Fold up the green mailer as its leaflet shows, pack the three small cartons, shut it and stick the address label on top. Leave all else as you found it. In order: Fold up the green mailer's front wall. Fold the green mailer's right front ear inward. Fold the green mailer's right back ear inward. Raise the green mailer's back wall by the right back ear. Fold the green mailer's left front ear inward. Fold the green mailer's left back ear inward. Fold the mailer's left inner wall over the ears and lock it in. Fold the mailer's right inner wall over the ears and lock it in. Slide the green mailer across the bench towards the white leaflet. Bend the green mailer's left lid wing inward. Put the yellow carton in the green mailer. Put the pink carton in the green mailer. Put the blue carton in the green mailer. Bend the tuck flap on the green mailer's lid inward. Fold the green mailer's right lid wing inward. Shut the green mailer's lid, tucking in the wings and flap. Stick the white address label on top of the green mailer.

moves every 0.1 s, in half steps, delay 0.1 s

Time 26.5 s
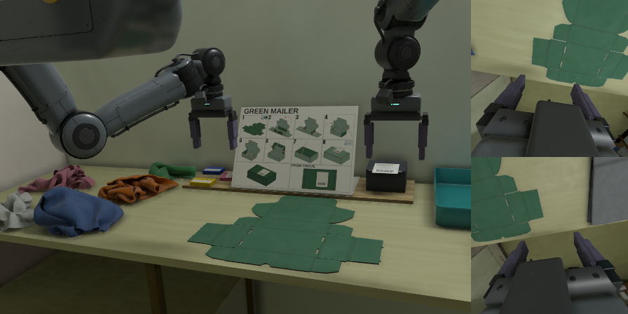C515 R580568475500600500592500461094e585469408 L482568527500600500592500461094e414542473

hold
R500496500 L500496500
R500484500e500484500 L500484500e500484500
R500468500e500466500 L500468500e500466500
R502454501e500456500 L502456501e500456500
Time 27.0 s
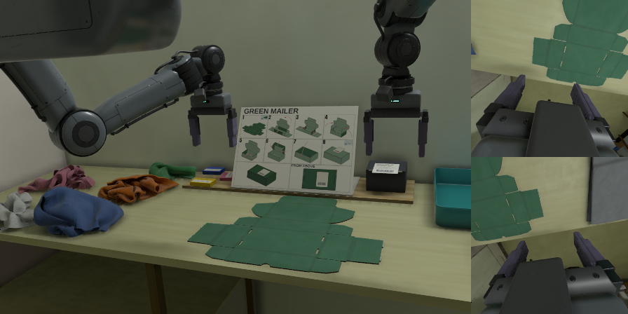C515 R580565475500600500592500461094e585468408 L481565527500600500592500461094e414540473

R500448500e501454498 L500448500e502456501
R500450500e501456498 L500450500e502458501
R500460500e500460500 L500460500e500460500
R500462500e500462500 L500462500e500460500
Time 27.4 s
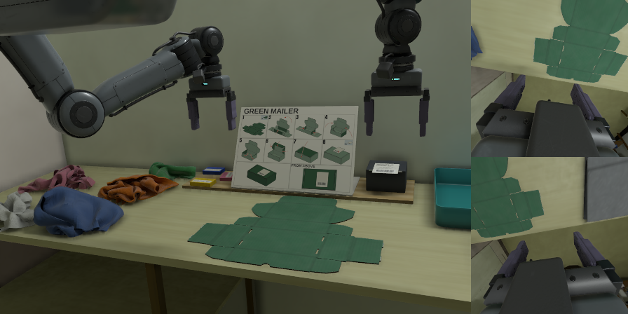C515 R580554475500600500592500461094e585458408 L482554527500600500592500461094e415531474

R500460500e500460500 L500460500e500460500
R500460500e500460500 L500460500e500460500
R500466500e499462502 L500464500e498460499
R500476500e500466504 L500476500e497464497
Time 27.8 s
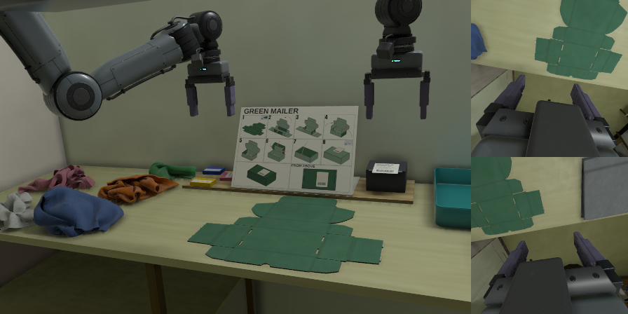C515 R580545475500600500592500461094e585449408 L482545527500600500592500461094e415522474

Le497482497
hold
hold
hold
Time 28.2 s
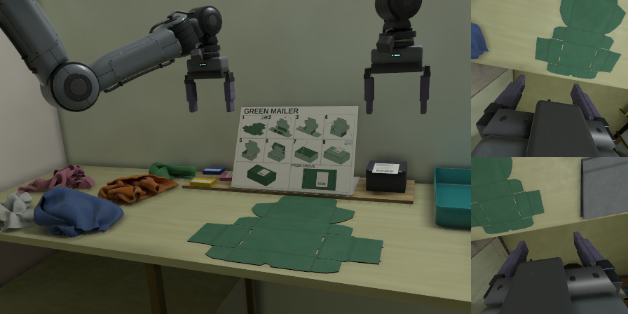C515 R580544475500600500592500461094e585445409 L481544527500600500592500461094e414517473

hold
R506528500504500495476 L488520503504514502460
R513562499508500492500 L475544509509530504460
R517592496511498489500 L461566510515542506460
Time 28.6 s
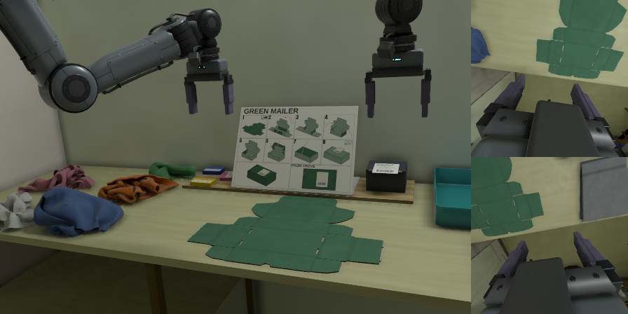C515 R581548475502600502592499461094e585445408 L480547528499600502589502454094e413518473

R522606499513498486500 L457576514517552507500
R519614501515498485500 L454582517518554508500
R513616505516498483500e491544522 L455584518518554508460
R493612512516498483500 L456582516517556505467
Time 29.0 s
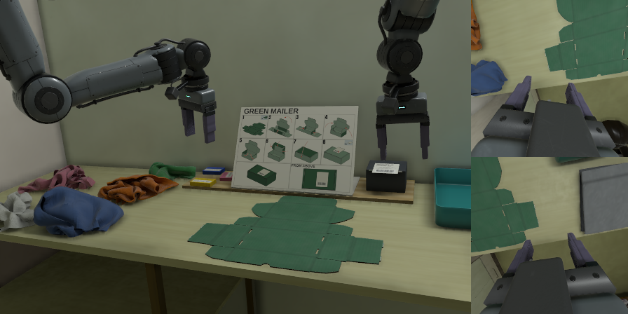C515 R586571475512599511592493462070e584454410 L471564531497599516565514425064e400521472

R471604523515498485500 L456580516517556505500
R446594529512500488500 L456580516518554508500
R427580539511500489500 L458582517518554508500
R412564543510498491500e463558558 L460580518517556505500
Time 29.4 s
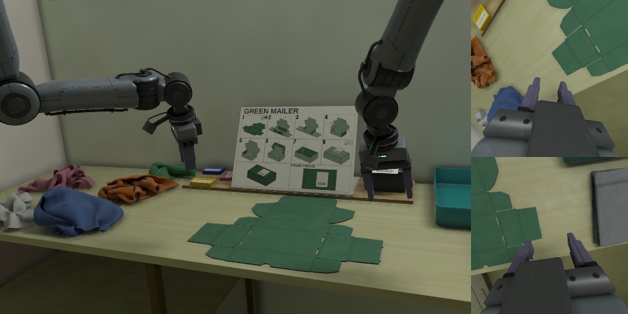C515 R578593481522595521591487462070e580467419 L461582534501595530527529408038e382521477

R404552542508498492500e459554556 L459580515517556505500
R401544545507500494500e453554556 L460580513517554507500
R403542544507500494500e447554554 L460578513517552507500
R419534538504498495500e450546546 L467566512516546504500
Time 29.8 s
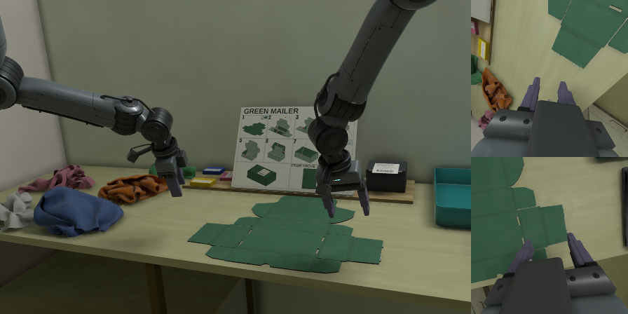C515 R559604489527593526591484462070e570479431 L453598537510592539490540409038e369513490

R438526528503500497500e460534533 L474550511512536503500
R468512515 L490526504506520502500
R490504502501500498500 L497508501
hold
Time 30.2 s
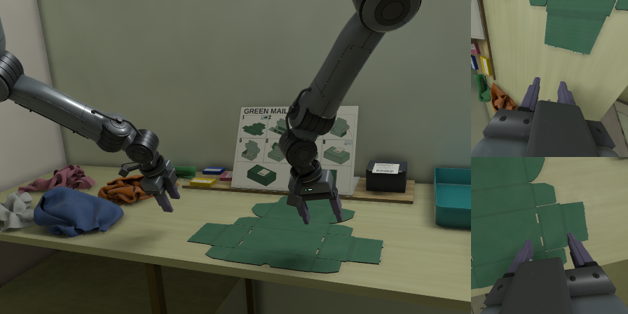C515 R545610496529591528591483461070e562487439 L447610539518588543465547419038e366509495

hold
hold
Re501514477
Re502528455
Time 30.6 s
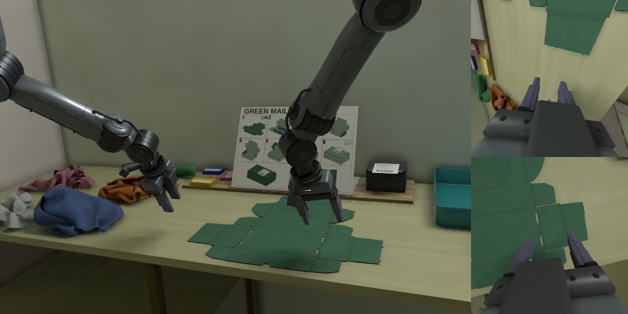C515 R545610496530591529591483461070e562487439 L447610539518588543465547419038e366509495

R501502498e498534447
Re494534448
Re491532449
Re486532451
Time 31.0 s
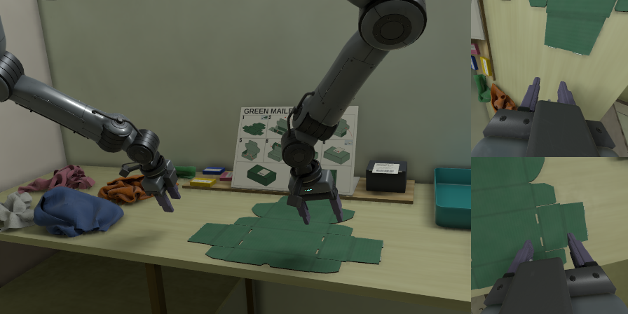C515 R545610496530591528591483461070e561494428 L447610539518588543465547419038e366509495

Re483532452
Re480530455
Re475530457
Re472530458
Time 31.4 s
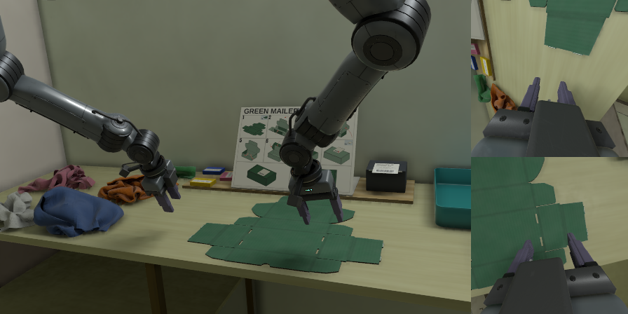C515 R545610496529591528591483461070e557501418 L447609539518588543465547419038e366509495

R500500500e470532459
Re464532461
Re461530464
Re458528467
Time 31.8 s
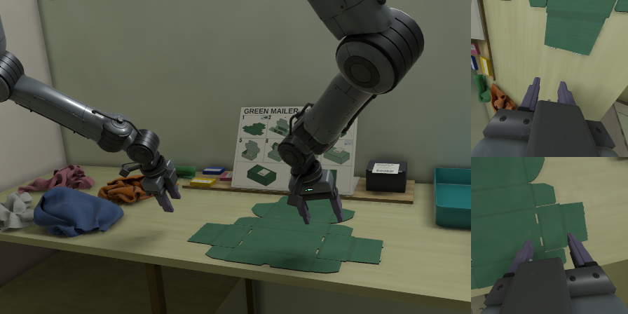C515 R545610496529591528591483461070e550508409 L447609539518588543465547419038e366509495

Re454528470
Re453528474
Re449526476
Re446526479
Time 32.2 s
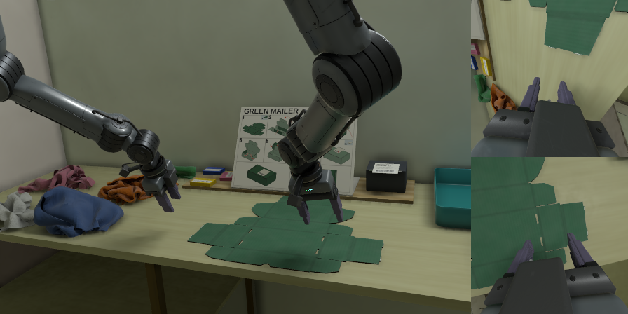C515 R545610496529591528591483461070e540515402 L447610539518588543465547419038e366509495

Re456518486
R500500500
hold
hold
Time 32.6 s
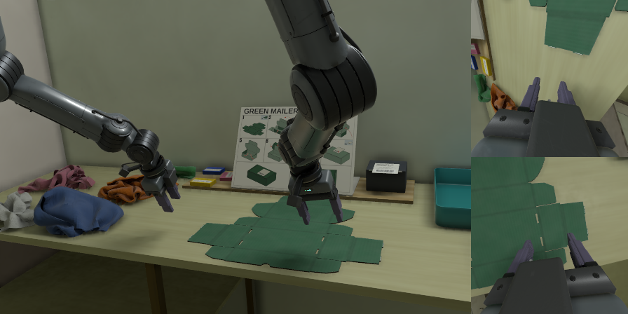C515 R545610495529591528591483461070e531518399 L447610539518588543465547419038e366509495

hold
hold
B504496500
B513486500
B524475501
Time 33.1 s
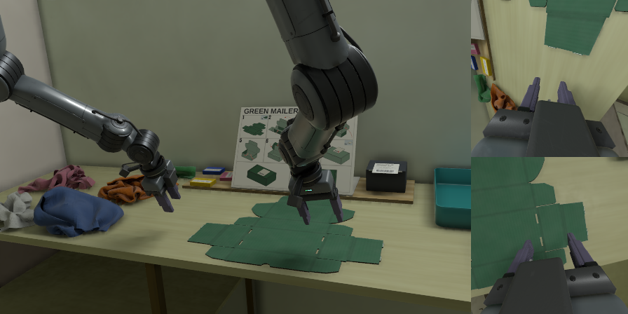C515 R546610496529591528591483461070e532518400 L447610539518589543465547419038e366509496

B533467501
B538462501
B539461501
B536463501
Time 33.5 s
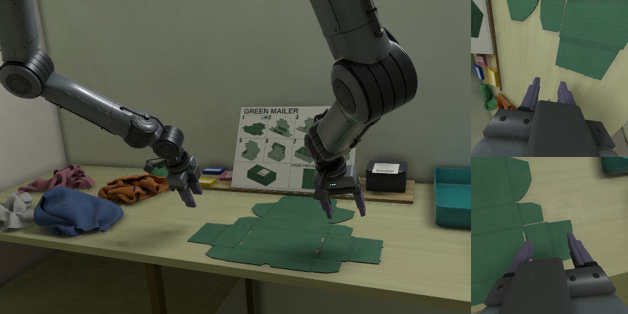C515 R563610503530591529591483462070e550518407 L465609547518588543466547419038e384509502

B531468501
B523477501
B512488500
hold
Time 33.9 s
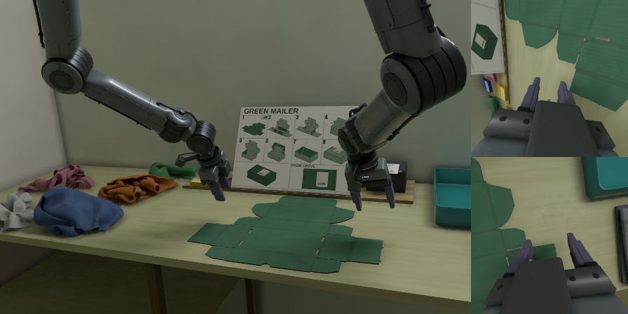C515 R583609511530591529591482462070e569518414 L484609554518588543466547418038e402509510

hold
hold
hold
hold
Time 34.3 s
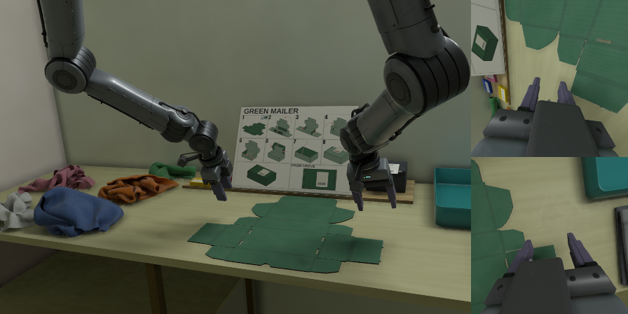C515 R582610511529591529591483462070e569518415 L484610554518588543466547418038e403509510

hold
R499530497 L501530498
R500560496 L501562498
R500570494 L500572496
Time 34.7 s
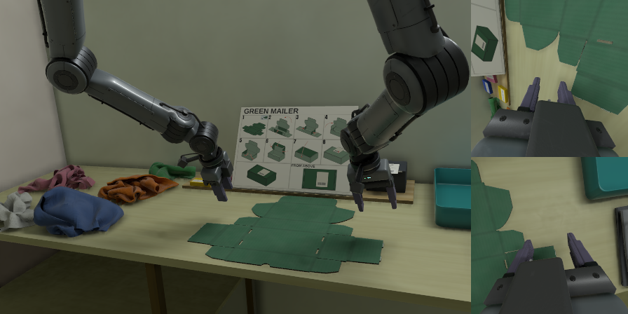C515 R583612511530591529591483462070e569519416 L484612555518588543466547418038e405510509

R499566493 L501564498
R498550495 L500548496
R496530494 L499530493
R496514494 L497516492
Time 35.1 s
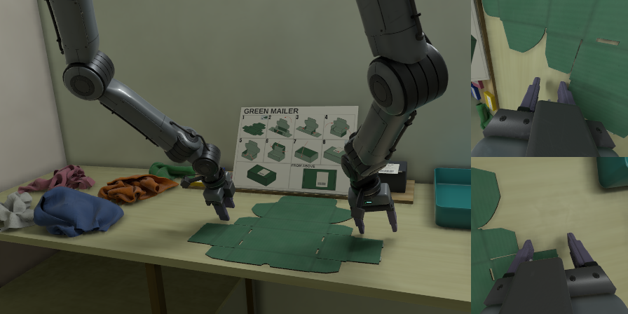C515 R583626510530591529591483462070e565520423 L485626554518588543466547418038e414514506

R497504492 L497506492
R494502484 L493504486
R491502475 L489504476
R489502469 L485504468
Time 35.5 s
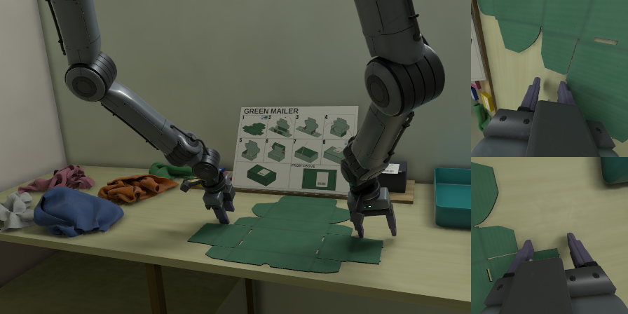C515 R582628508529591529591483462070e564520422 L484628553518588544466547419038e415514505

R486502466 L484504465
R486502466 L484504465
R486504466 L484504465
R489502469 L487506469
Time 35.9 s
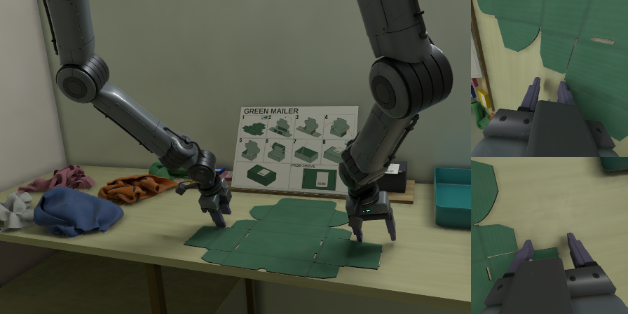C515 R579628502529591529591483462070e564520416 L482627547518588544466547419038e410515504

R489500474 L489504476
R494486484 L492490484
R493472495497500501500 L495474487
R477464499493500506500 L502462475503502499500
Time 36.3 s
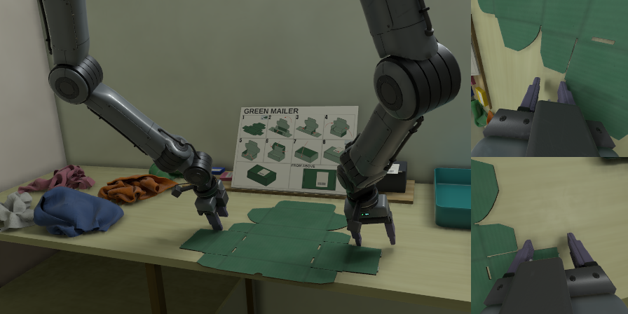C515 R577627497529591529591483462070e565520411 L480627542518588543466547418038e407515502

R451470492489502511500 L505464452508500497500
R428486481487502514500e483504489 L504480424508500497500
R415500475484502517500 L506494409510500496500
R412504476483502519500 L506498407510500496500e511514474
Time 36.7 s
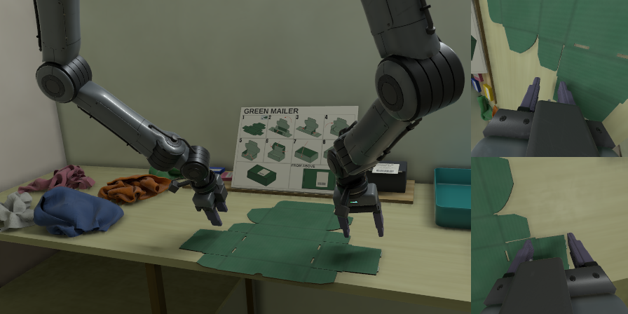C515 R567621495523595522592487462070e563520407 L480620532520586546466550420038e401514501

R410504477483502519500 L506498407510500496500e518516473
R410504477481502518500 L504498408510500496500e524520464
R413504479481502518500 L505500405510500496500e529522456
R426504480485502515500 L506498407510500496500e536524450
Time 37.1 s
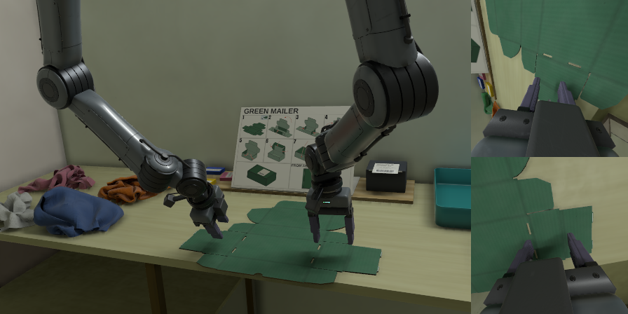C515 R547622490509599509592495462070e553522407 L481619511523582553468558425038e404517494

R443502485488502512500 L506498407510500496500e537524442
R469500491 L506498407511498494500e541522435
L506498407513498495500
L506500407512500497500
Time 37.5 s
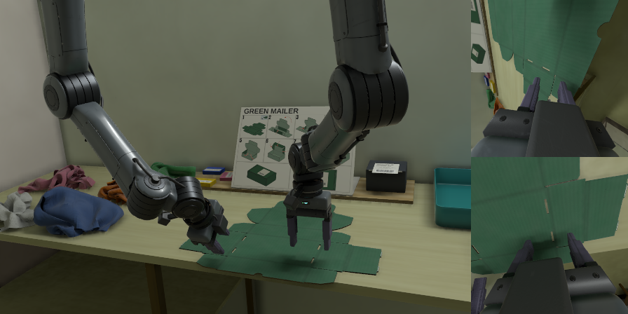C515 R535622486500600500592500461070e546523408 L483619490525576559471565430038e412522482

L504506413510500498500
L500524439505500498500
L501538468503500499500
L500528489
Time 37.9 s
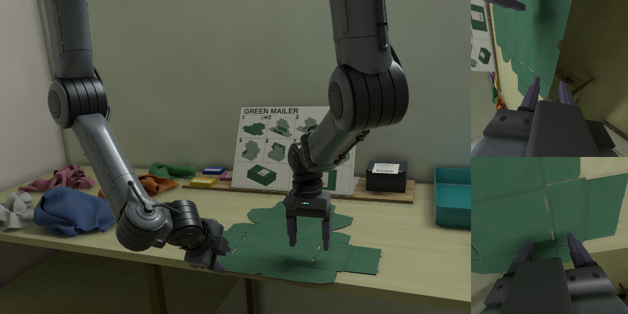C515 R535622486500600500592500461070e546523408 L483621472527571565472570434038e420524464

hold
hold
hold
hold
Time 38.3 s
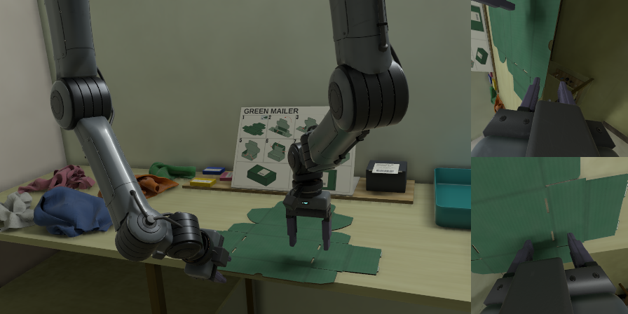C515 R535622486500600500592500461070e546523408 L483625470527571565472571435038e423524460

hold
R501518498 L506514518
R499536497 L513528531
R499536502 L515528537
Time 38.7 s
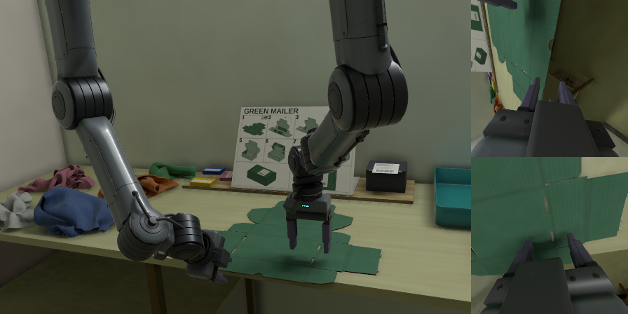C515 R535624486500600500592500461070e546523408 L484626472527571565472570435038e424524460

R500528500 L513522531
R499520497 L512514529
R500514500 L513508527
R500508500 L512504529
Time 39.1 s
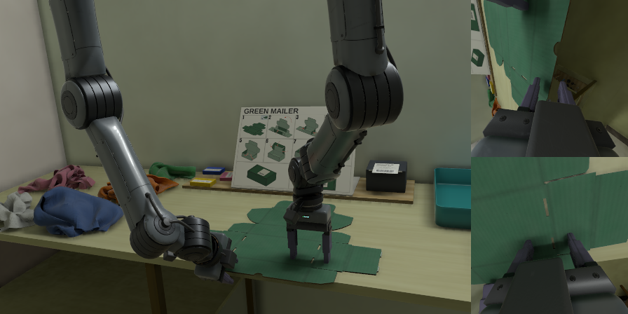C515 R535630486500600500592500461070e545524412 L487631480527571565472571435038e428524462

L511502526
L506496518e498502521
R500508500500500500500 L502490510e493502523
L501480509
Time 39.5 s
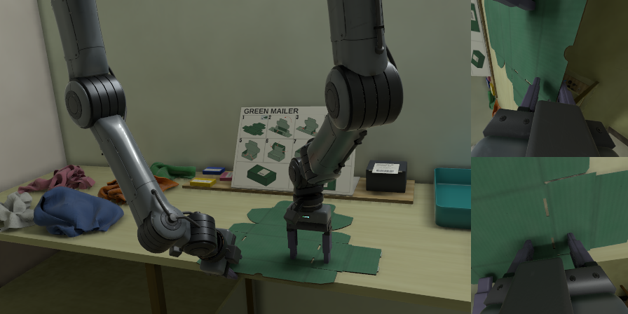C515 R535630486500600500592500461070e545524412 L489631484527571565472570435039e429524465

L503470508
L503466512
L505466513
L505478509
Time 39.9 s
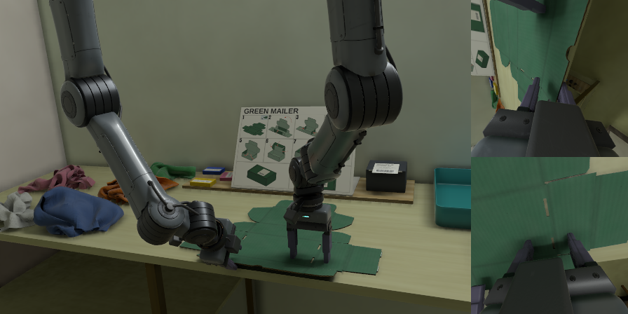C515 R535630486500600500592500460070e545524412 L490625486527571565472570434039e424524471

hold
hold
L503496503496500500461
L506492507490500504500
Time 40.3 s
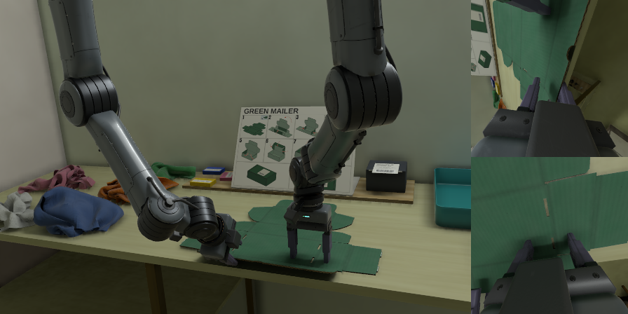C515 R535630486499600501592501460070e545524412 L490623487527571565472570435039e423524472

L505492509484500506500
R500508496 L505492509480500507500
R500502496 L506492511476500510500
R503494493 L509492515472500510500
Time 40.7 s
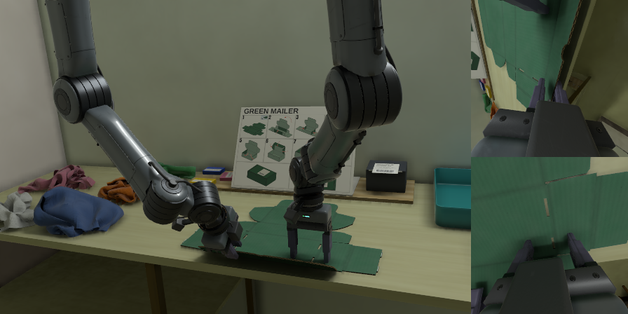C515 R535630487500600501592501460070e545524412 L490622488523581554468559426013e418523479

R527478483503498497500 L510492513469498511500
R558464477509502495500 L504498506466500514500
R578472465509502495500 L504500506463500515500
R581484462510500496500 L504500506461500514500
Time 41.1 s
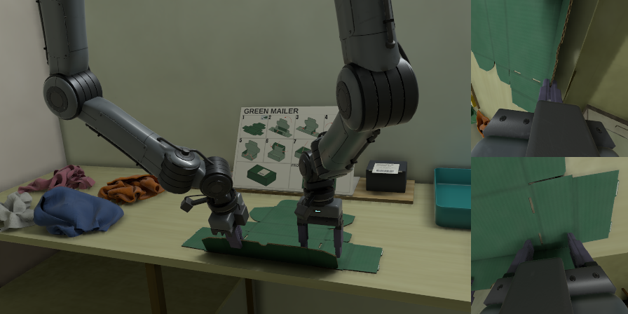C515 R543625483502600504592500460070e548523405 L492620491514593535463538415003e411522484

R582488459508500497500 L503502508463500515500
R580490455508500497500 L503504508464500513500
R559492447508500497500 L501504507466500514500
R532494433508500497500 L500506504469500513500
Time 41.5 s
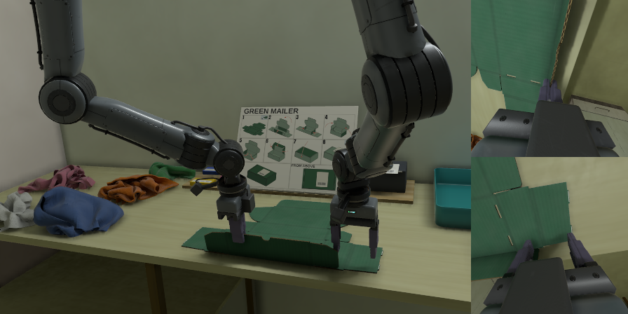C515 R560622474505599511592500460070e554519394 L494619494503599510461511409003e411523477

R494498426506500496500 L496508498480500507500
R465500429505500498500e507470442
R439500470
R434500513501500498500 L494510493
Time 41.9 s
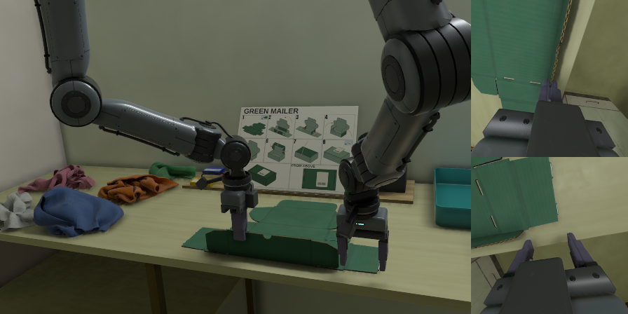C515 R559622460506599515592500460070e556512380 L494618495499600501460500408003e417524473

R459500535
R494502530
R517500531497500501500 L494510493
R520500539497500503500
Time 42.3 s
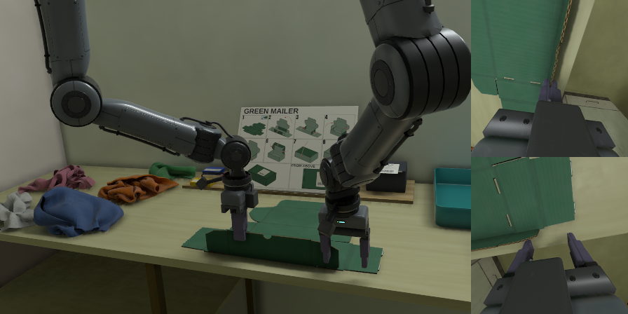C515 R551622466507599515592500460070e554515383 L494618495499600500460500408003e417524473

R513502547495500502500
R502500553495500502500 L494510493496500500500
R486500555495500502500
R475502550495500502500
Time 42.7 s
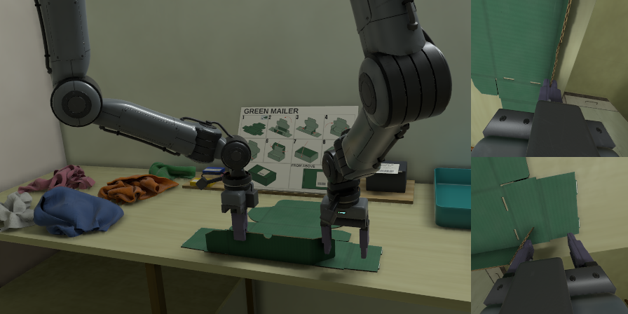C515 R553622475505599512592500460070e553519392 L494618495499600500462500408003e417524472

R466500540495500502500
R461502525495502502500
R459502515495502502500
R459500509495500502500
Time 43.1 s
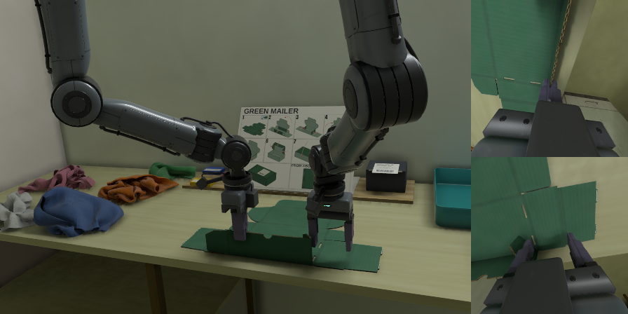C515 R546622484503600508592500460070e549522401 L494618495499600500461500408003e417524472

R461500499
R462500493497500501500
R464502483
R476500490499500502500
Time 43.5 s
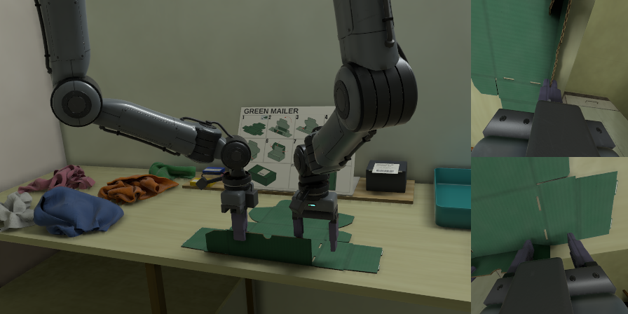C515 R538622484502600505592500460070e547522403 L494618495499600500461500408003e417524473

R504498526501500507500
R531496565503500514500
R551494580504500517500 L493508495494500498500
R558494574503500519500 L492506494493500495500
